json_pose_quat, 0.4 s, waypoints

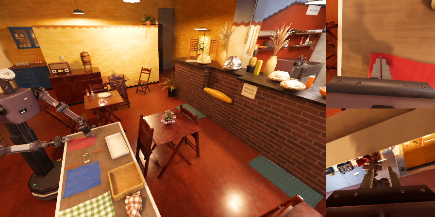R 430 32 61, 81 59 0, -57 79 23, 35. L 631 140 26, -1 44 -90, 55 -75 -37, 2. Base. Camera 1619 -957 1065, -14 86 -49, 99 15 -1
{"right": {"position": [0.430, 0.032, 0.061], "rotation": [0.644, -0.140, 0.692, 0.293], "gripper": 0.035}, "left": {"position": [0.631, 0.140, 0.026], "rotation": [0.219, -0.933, -0.278, -0.062], "gripper": 0.002}, "base": [0.000, 0.000, 0.000]}

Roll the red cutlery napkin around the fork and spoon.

{"right": {"position": [0.432, 0.034, 0.056], "rotation": [0.671, -0.216, 0.674, 0.221]}, "left": {"gripper": 0.003}}
